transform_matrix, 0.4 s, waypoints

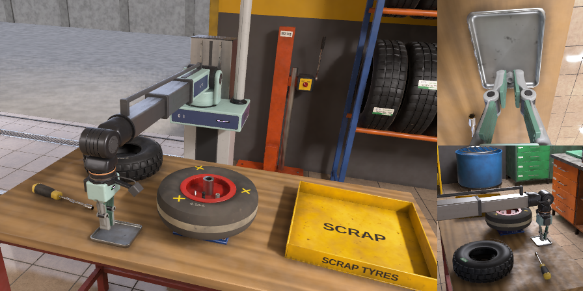R 951 0 37, 0 0 -100, 100 -2 0, 9. Base. Camera 1614 427 586, -90 -19 -39, -23 97 5
matrix: 0.020 1.000 -0.002 0.951 1.000 -0.020 0.003 0.000 0.003 -0.002 -1.000 0.037; gripper: 0.009
base: 0.000 0.000 0.000

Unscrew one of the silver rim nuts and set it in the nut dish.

matrix: 0.019 1.000 -0.001 0.951 1.000 -0.019 0.003 0.000 0.003 -0.001 -1.000 0.025; gripper: 0.000
